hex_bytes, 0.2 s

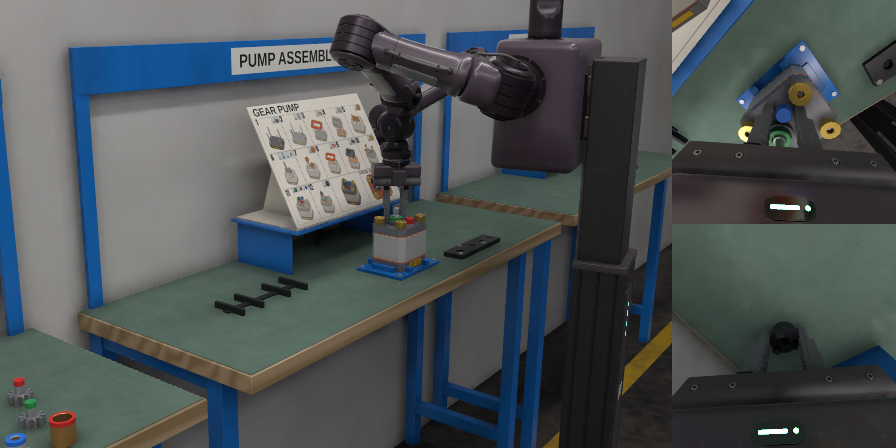R 130 576 2235, 0 100 0, 40 0 -92, 33. L 141 470 1870, 0 100 0, 99 0 13, 26. Base. Camera 1444, 0 26 97, 100 -1 0

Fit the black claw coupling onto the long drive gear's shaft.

80D80F7BD800800800CF47F87F47AA800800800C27800800800
